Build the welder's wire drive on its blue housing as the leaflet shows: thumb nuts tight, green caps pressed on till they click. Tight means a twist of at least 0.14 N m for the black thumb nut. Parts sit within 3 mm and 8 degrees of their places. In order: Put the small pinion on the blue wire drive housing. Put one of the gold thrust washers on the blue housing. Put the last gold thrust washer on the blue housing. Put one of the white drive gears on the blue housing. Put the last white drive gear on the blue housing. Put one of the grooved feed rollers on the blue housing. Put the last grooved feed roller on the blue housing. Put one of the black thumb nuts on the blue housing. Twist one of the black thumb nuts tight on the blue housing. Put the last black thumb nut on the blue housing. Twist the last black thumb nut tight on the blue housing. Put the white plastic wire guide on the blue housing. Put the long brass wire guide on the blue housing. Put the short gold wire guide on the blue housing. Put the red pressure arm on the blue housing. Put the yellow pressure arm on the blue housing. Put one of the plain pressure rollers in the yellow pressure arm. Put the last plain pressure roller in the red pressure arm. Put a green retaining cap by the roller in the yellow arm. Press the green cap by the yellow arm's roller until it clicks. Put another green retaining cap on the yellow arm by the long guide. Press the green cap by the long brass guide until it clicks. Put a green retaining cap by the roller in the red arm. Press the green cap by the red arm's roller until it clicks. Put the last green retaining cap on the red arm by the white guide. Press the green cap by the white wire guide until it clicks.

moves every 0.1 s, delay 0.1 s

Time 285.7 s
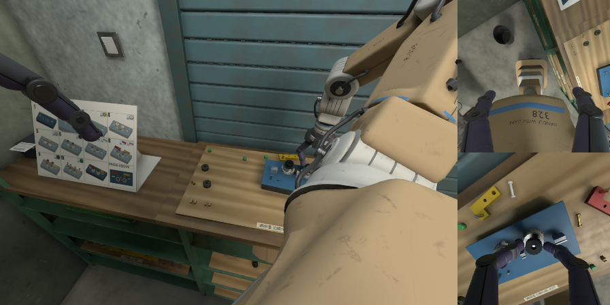C541 R573616368500600500579500439031t500476646i500524646e583503332 L456530278500600500558500581126t500575646i500426647e459481210 E446540

R500498498500438500500t500504500i500497500
R501498498500437500500t500506500i500496500
R501498499500440500500t500506500i500496500
R501498499500458500500t500501499i500496500
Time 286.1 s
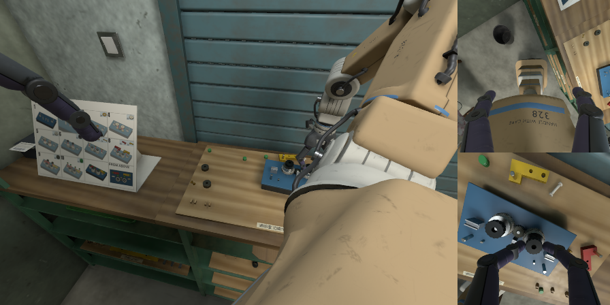C541 R573616368501600500597499524026t500479646i500522646e579500334 L456530278500600500558500581126t500575646i500426647e459481210 E446540

R501498499500481500500t500500499i500495500
Rt500504499i500498500
Rt500510497i500492497
R500499498500502501500t500515495i500485494
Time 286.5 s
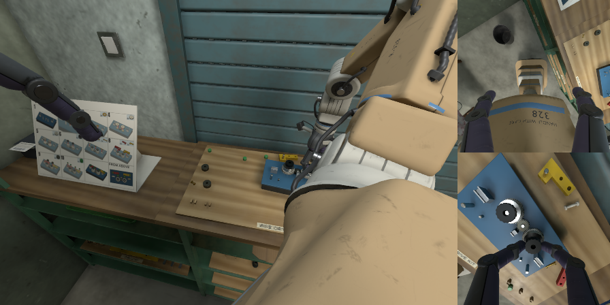C541 R573616368501600500581499559023t500479646i500519647e577499334 L456530278500600500558500581126t500575646i500426647e459480210 E446540

R500499499501520500500t500516494i500482492
R500498499501544500500
R500498499500558500500
R500498499500561500500
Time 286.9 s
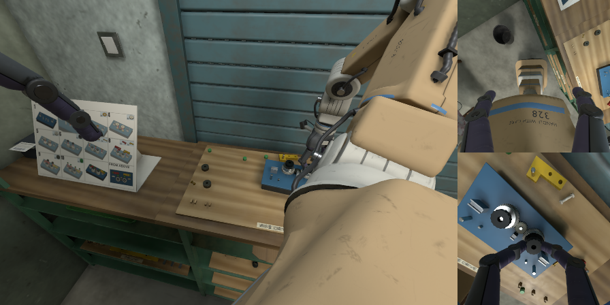C541 R573616368500600500595499532020t500481646i500518646e579500334 L456529278500600500558500581126t500575646i500426647e459481210 E446540

R501498499500549500500
R500498498500483500500
hold
hold
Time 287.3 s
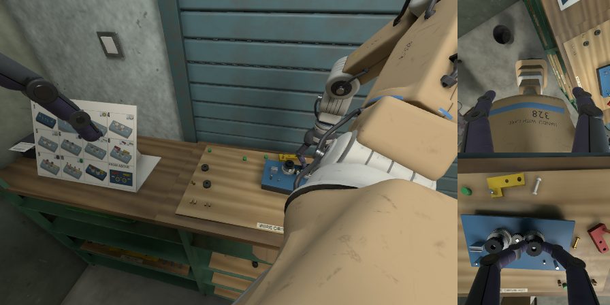C541 R573616369500600500599500488020t500482646i500519646e581501332 L456530278500600500558500581126t500575646i500426647e459480210 E446540

hold
hold
R501499494499512500500t500515495i500479492
R501499494498524500500t500516494i500478491
